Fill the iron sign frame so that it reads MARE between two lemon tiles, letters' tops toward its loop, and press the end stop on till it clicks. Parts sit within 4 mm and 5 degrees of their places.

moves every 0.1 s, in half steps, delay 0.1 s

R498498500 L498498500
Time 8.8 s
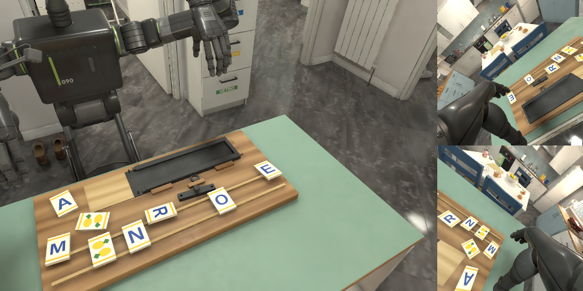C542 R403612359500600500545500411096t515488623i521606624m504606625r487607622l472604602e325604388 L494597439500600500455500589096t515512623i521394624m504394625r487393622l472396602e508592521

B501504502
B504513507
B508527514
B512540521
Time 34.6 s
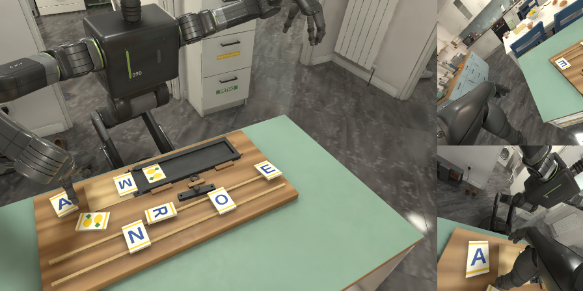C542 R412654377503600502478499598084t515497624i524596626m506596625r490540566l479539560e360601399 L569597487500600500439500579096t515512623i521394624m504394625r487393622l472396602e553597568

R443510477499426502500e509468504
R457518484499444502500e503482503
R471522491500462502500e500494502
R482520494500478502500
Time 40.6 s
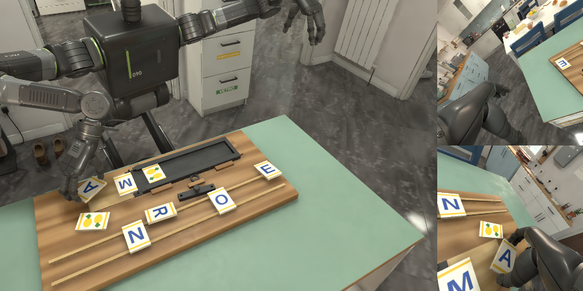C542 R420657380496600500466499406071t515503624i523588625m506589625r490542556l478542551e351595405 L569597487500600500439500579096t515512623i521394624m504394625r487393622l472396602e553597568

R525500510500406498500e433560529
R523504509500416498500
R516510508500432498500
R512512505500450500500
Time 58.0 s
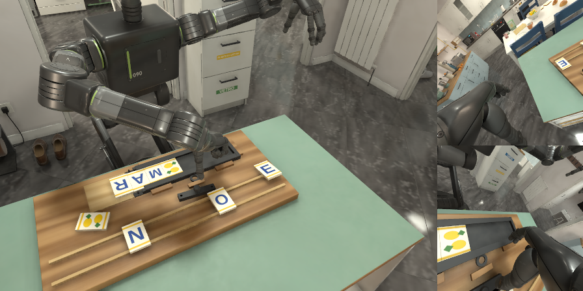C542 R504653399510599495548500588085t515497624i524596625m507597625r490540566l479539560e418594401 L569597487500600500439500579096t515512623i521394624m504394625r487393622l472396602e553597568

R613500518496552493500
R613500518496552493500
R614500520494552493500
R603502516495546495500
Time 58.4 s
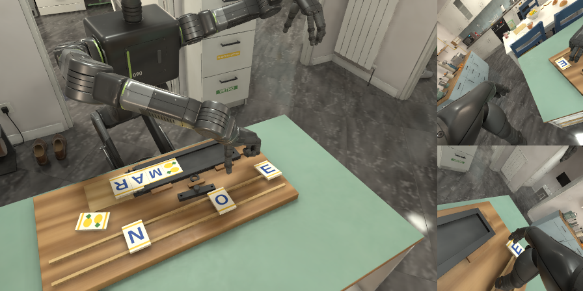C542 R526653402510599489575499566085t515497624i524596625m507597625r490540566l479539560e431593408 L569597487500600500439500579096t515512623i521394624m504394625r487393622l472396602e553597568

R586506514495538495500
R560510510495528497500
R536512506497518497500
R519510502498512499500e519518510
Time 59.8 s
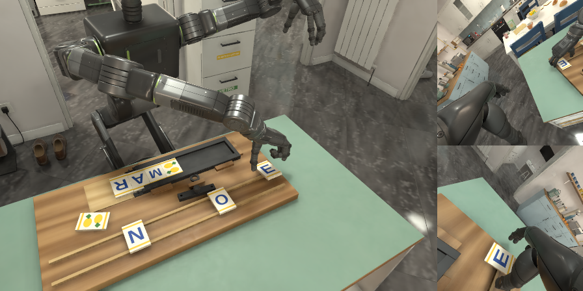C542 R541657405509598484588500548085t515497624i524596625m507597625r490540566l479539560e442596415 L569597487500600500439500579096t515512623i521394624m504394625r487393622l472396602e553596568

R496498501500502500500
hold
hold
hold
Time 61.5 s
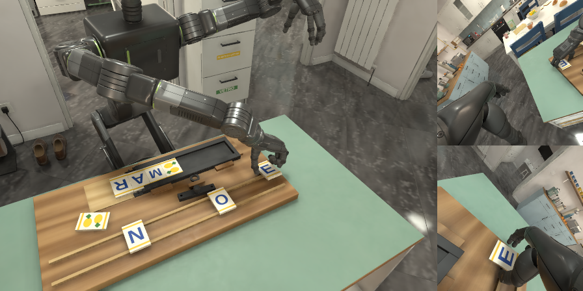C542 R541663404510598484589499546059t515510624i524584625m507584625r490540566l478539560e442599414 L569597487500600500439500579096t515512623i521394624m504394625r487393622l472396602e553596568

R498502500
hold
hold
Rt501504500i500497500m500497500
Rt500506500i500495500m500495500
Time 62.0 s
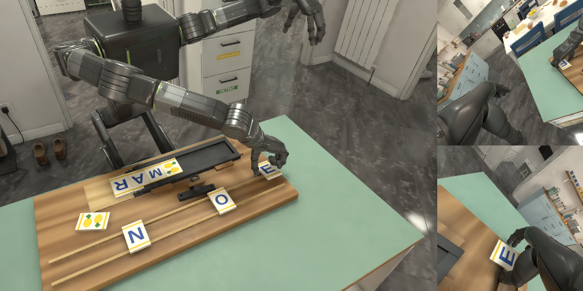C542 R541663404510598484589499546059t515510624i524583625m507584625r490540566l478539560e442599415 L569597488500600500439500579096t515512623i521394624m504394625r487393622l472396602e553596568

Ri500495500m500495500
R498502500i500495500m500495500
Rt500505500i500495500m500495500
Rt500505500i500495500m500495500
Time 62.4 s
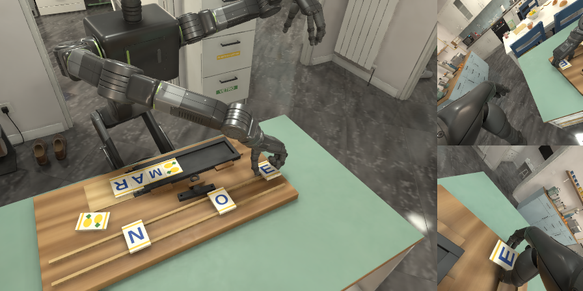C542 R541663404510598483589499546051t515512624i524577625m507577625r490540566l478539560e442599415 L569597487500600500439500579096t515512623i521394624m504394625r487393622l472396602e553596568

Ri500495500m500495500
Rt500501500i500499500m500495500
Rt501504500m500499500
Rt501507500i500499500m500499499r500500497l501500498
Ri500498500l501500497
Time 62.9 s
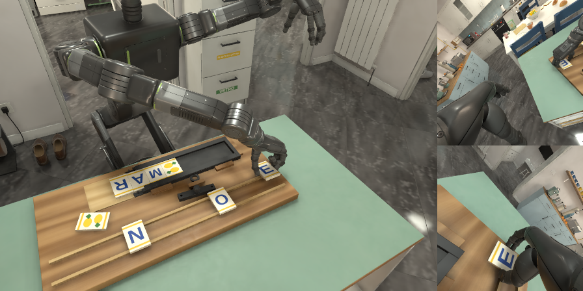C542 R541663404510598483589499546048t515511624i524574625m507574625r490540566l479539560e442599415 L569597488500600500439500579096t515512623i521394624m504394625r487393622l472396602e553596568

Rt501508500r500500497
Ri499497500m500498500r500500497l500500497
Rm500497500
Rr500501498l500501498
R498502500i500497499r500501498
R498500500
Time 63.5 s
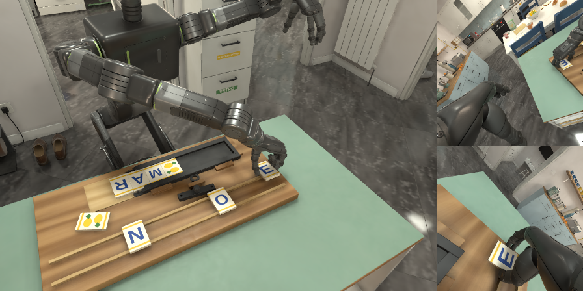C542 R541663404510598483589499546047t515512624i524574625m507574626r490541560l479540555e442599415 L569597487500600500439500579096t515512623i521394624m504394625r487393622l472396602e553596568

R498496500
R498492500
R498488500
R496482501
R494472499502498500500
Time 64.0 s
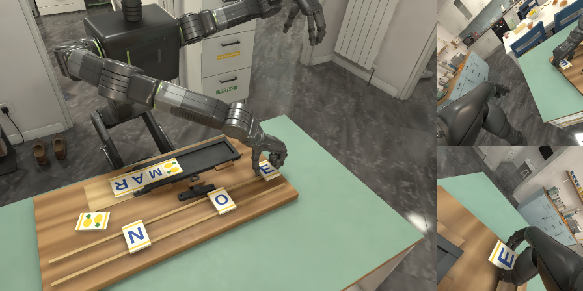C542 R541662404510598484589499546047t515513624i524574625m507574626r490541560l479540555e442598415 L569597487500600500439500579096t515512623i521394624m504394625r487393622l472396602e553596568

R490462500500496500500
R481462496500488500500
R472468494500480500500
R461480493502472501500
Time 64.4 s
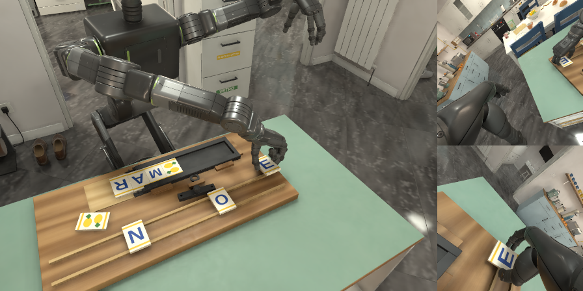C542 R539656404511598484586499550047t515513624i524574625m507574626r490541560l479540555e440596413 L569597488500600500439500579096t515512623i521394624m504394625r487393622l472396602e553596568

R453486491502468501500t499507499l500500499
R446492490502464501500
R444496489502462501500
R442498489502458501500
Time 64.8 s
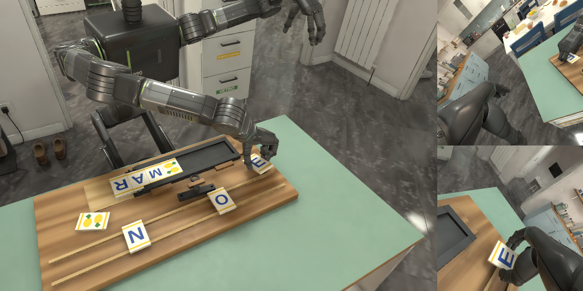C542 R531654402513598488573499568047t514513624i524574625m507574626r490541560l478540554e434598409 L569597487500600500439500579096t515512623i521394624m504394625r487393622l472396602e553596568

R442498489502458501500
R439498488503458503500
R439498488503460503500
R441498487501460504500
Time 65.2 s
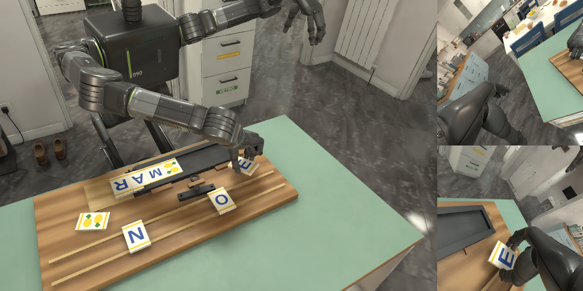C542 R520654400514599493551498586047t514513624i524574625m507574626r490541560l478540554e431601406 L569597487500600500439500579096t515512623i521394624m504394625r487393622l472396602e553596568

R442498489501460504500
R442498489501458504500
R442498489500458502500
R442498489500458502500
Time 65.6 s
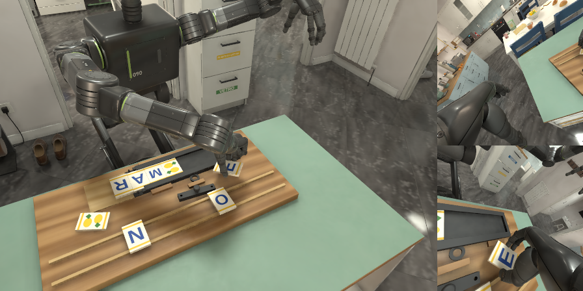C542 R509654397514599498526498597047t514513624i524574625m507574626r490541560l478540554e430602405 L569597487500600500439500579096t515512623i521394624m504394625r487393622l472396602e553596568

R441498487501458504500
R442498489501460504500
R442498489499458504500t501507500
R442498489499458504500
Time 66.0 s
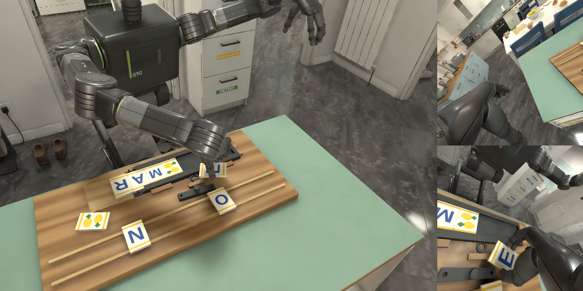C542 R498654395513599502498498600047t514513624i524574625m507574626r490541560l478540554e428603404 L569597487500600500439500579096t515512623i521394624m504394625r487393622l472396602e553596568

R442496489499458504500
R442498489500460502500
R442498489499458502500
R442498489499458502500
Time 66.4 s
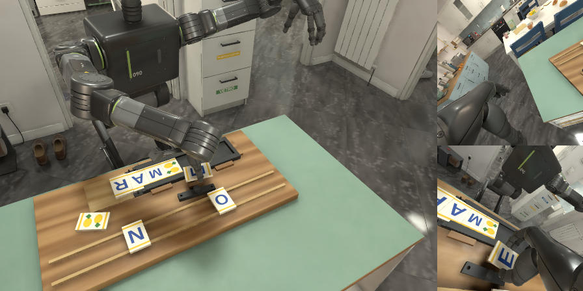C542 R487654393510599505470498595047t514513624i524574625m507574626r490541560l478540554e426602403 L569597487500600500439500579096t515512623i521394624m504394625r487393622l472396602e553596568

R442496489499458504500
R442498489499460504500
R444498489499460502500
R442498489499460502500e473482492
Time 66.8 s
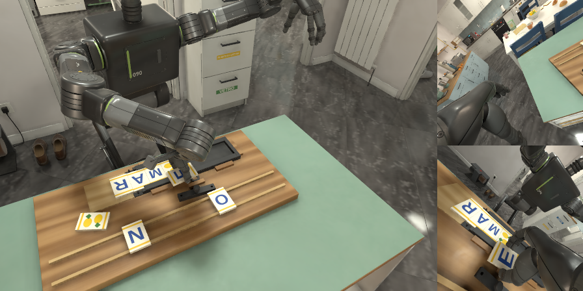C542 R476654391507600506445498584047t514513624i524574625m507574626r490541560l478540554e421600401 L569597487500600500439500579096t515512623i521394624m504394625r487393622l472396602e553597568

R442496489499458502500e474476494
R442498491499458502500e474476494
R442498489499458502500e472476494
R442498489499460502500e466478494
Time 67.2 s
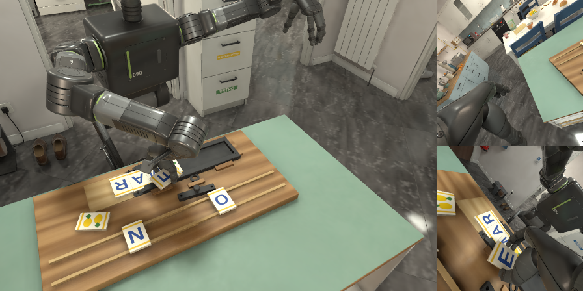C542 R466654389504600507424498565047t514513624i524574625m507574626r490541560l478540554e415595399 L569597487500600500439500579096t515512623i521394624m504394625r487393622l472396602e553596568

R444496489499460502500e465472498
R442498489498458500500e465466500 Le500500500
R444496489498458500500m499496499
R442500491496460501500
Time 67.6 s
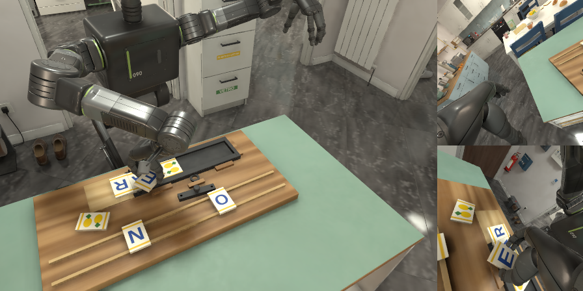C542 R455654386501600506409499541047t514513624i524574625m507574626r490541560l478540554e407589399 L569597487500600500439500579096t515512623i521394624m504394625r487393622l472396602e553596569

R442498491497460503500
R442498489498458500500
R442498489498458500500
R442498489498458500500
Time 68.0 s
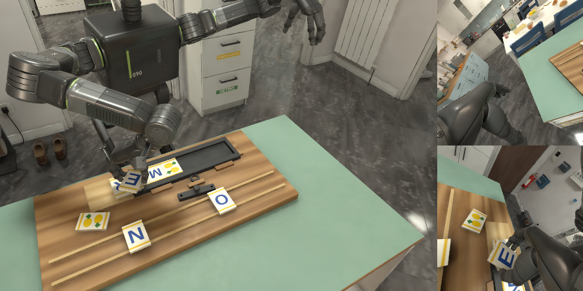C542 R444654384499600504401499514047t514513624i524574625m506574626r490541560l478540554e397587398 L569597487500600500439500579096t515512623i521394624m504394625r487393622l472396602e553596569

R442498491496460501500
R442498489498460500500
R442498491498460500500e437492505
R446498490498460500500e436492507
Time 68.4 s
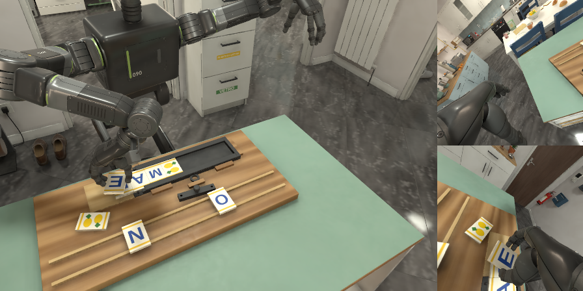C542 R433654382498600502401499487047t514513624i524574625m506574626r490541560l478540554e385585398 L569597487500600500439500579096t515512623i521394624m504394625r487393622l472396602e553596569

R449502492496462501500e438494509
R455508492498468500500
R461514493498474500500
R476510495500484498500
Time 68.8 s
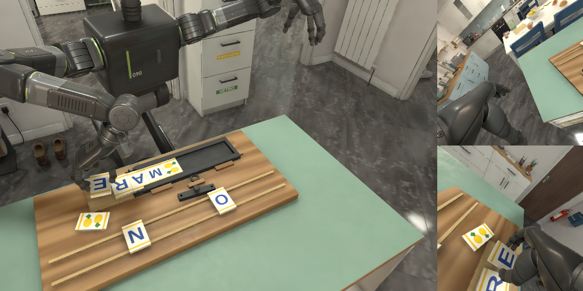C542 R423655381498600500407498463047t514513624i524574625m506574626r490541560l478540554e374586400 L569597487500600500439500579096t515512623i521394624m504394625r487393622l472396602e553597568

hold
R497498503
hold
hold
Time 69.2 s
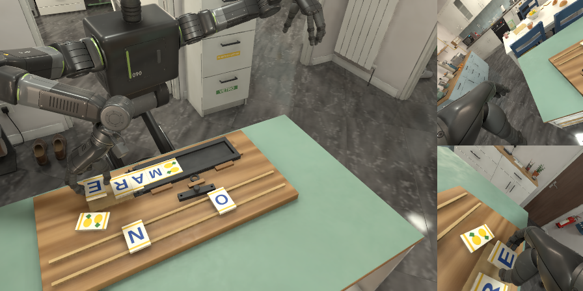C542 R422656380499600500409499458047t514513624i524574625m506574626r490541560l478540554e372586400 L569597487500600500439500579096t515512623i521394624m504394625r487393622l472396602e553597568

R494510499498496500500
R489520498498494500500
R487522499500494500500
R492514500
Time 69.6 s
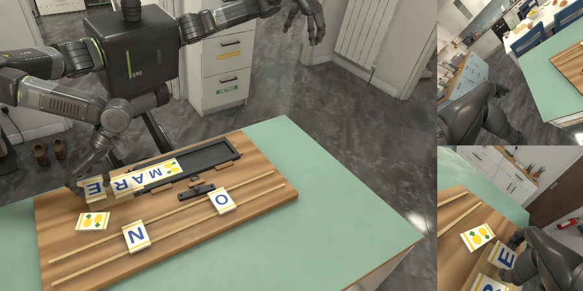C542 R420659380498600499410498456047t514513624i524574625m506574626r490541560l478540554e371588399 L569597487500600500439500579096t515512623i521394624m504394625r487393622l472396602e553597568

R496508501500498500500
R499506502
hold
hold
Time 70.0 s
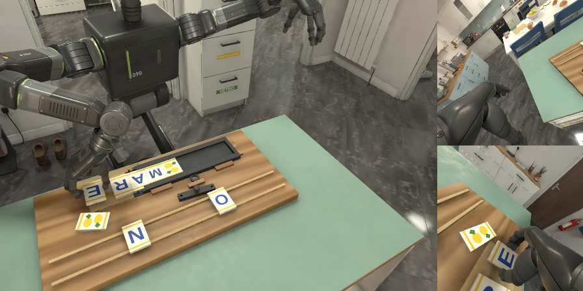C542 R420661380498600500411498455047t514513624i524574625m506574626r490541560l478540554e371588399 L569597487500600500439500579096t515512623i521394624m504394625r487393622l472396602e553597568

R498498500
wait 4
R500498502
hold
hold
hold
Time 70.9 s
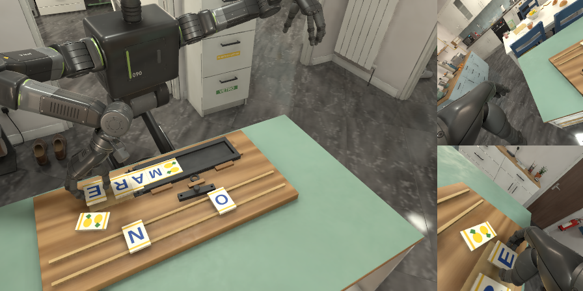C542 R420661380498600499411498455047t514513624i524574625m506574626r490541560l478540554e371588399 L569597487500600500439500579096t515512623i521394624m504394625r487393622l472396602e553597568

R500506500500498498500
R505512503500496498500
R516512508
R528504516500498500500
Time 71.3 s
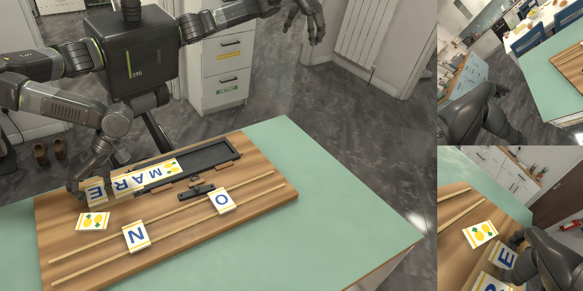C542 R422663380499600499411499454047t514513624i524574625m506574626r490541560l478540554e372589399 L569597487500600500439500579096t515512623i521394624m504394625r487393622l472396602e553597568

R536500520
R539498524
R539498524
R538498522
